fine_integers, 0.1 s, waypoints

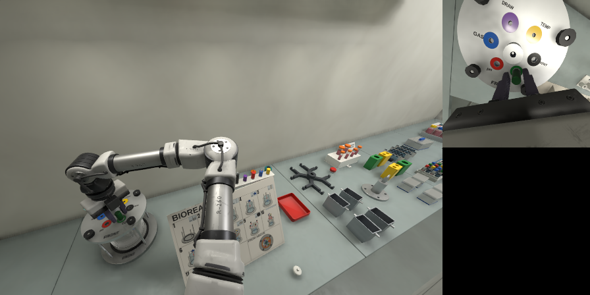R 661 210 210, 2 2 -100, 63 -78 0, 27. Base. Camera 253 -30 700, 78 -28 -56, -34 -94 0
66125,20978,20977,-29570,-10383,-412,2738,0,0,0

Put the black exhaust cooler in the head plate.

66125,20978,21377,-29588,-10296,-179,2738,23,-85,-3
